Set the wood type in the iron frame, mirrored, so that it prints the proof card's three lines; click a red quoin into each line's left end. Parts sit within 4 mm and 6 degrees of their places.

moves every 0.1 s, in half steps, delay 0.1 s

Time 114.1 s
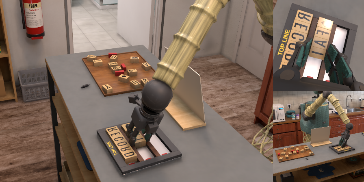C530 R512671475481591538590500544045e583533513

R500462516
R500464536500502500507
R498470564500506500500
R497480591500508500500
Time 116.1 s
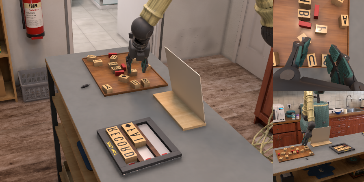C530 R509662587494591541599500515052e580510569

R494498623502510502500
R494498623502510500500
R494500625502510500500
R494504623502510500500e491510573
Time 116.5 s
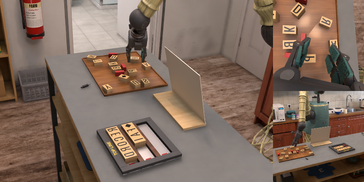C530 R508662615497591542600500508052e578510583

R495508611502508502500e489514567
R497512595502508502500e487516552
R497512567e485514530
R496512539e487512513
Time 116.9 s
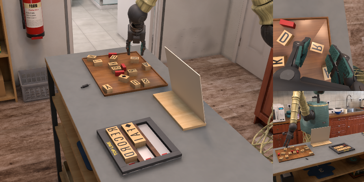C530 R507664638499591542600500501052e576513599

R500506516500502500500e492506501
R502500504500502500500e498502496
Re500500496
hold
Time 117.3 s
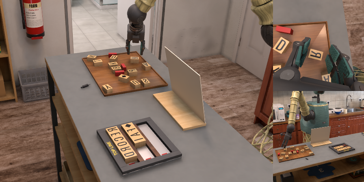C530 R507665641500591542600500500052e574515601

hold
hold
hold
R500498496
hold
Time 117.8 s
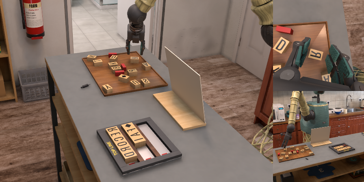C530 R507665641500591542600500500052e574515601

hold
R502500500
hold
R502506500
R500516500
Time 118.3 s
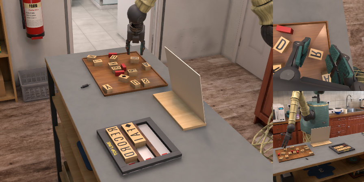C530 R507666641500591542600500500052e574515601

R500522500
R500522500
R502518500
R502514500
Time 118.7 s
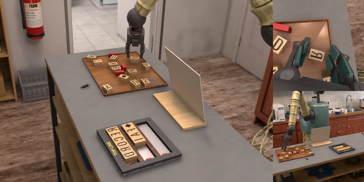C530 R507670641500591542600500500052e571517600

R502510498
hold
hold
R500498500500500500479
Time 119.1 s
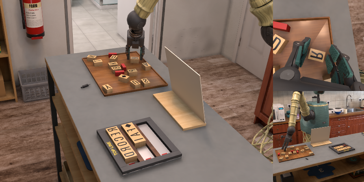C530 R507672641500591542600500500052e569519599

R500498500
hold
hold
hold
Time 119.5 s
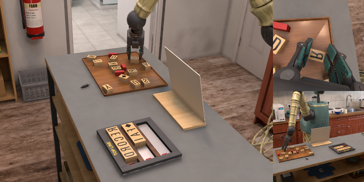C530 R507672641500591542600500500041e569519599

hold
R502480500
R502462496
R504450481500508500500
R506450463502516500500
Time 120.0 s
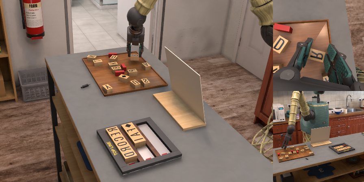C530 R507667641500591542600500500041e572516600

R505460433502530498500
R509474407500542496500
R511488386500552496500e491504447
R514496374498558496500e484510443
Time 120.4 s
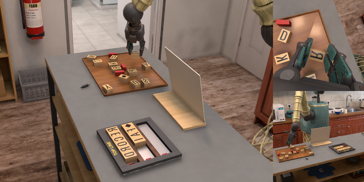C530 R509659624511590541597500475041e575512592

R515500370498558496500e484514439
R513500368498560498500
R513500366498560498500
R513500364496560496500
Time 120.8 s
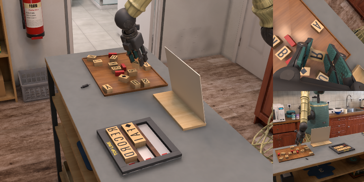C530 R511659596529590532577498436041e572515578

R513502366496560496500
R511500366496560498500
R511500364496560498500
R511500362496560500500
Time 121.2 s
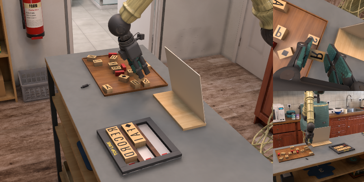C530 R514659567540590515542496409041e571518566

R511500364496560500500
R509500364494562501500
R509500364494562501500
R507500365494560501500
